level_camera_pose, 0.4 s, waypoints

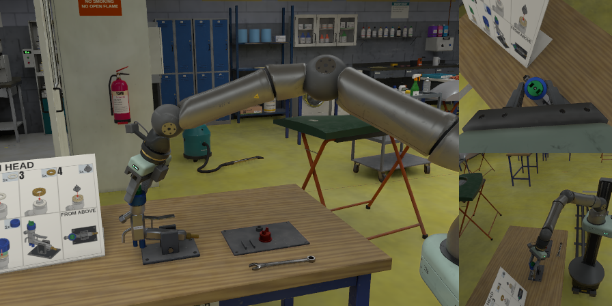R -243 359 955, -45 87 22, 45 0 90, 45. Base. Camera 1383, -1 26 97, 100 2 0
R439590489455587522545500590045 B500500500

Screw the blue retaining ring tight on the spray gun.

R439590489476587543587500549035
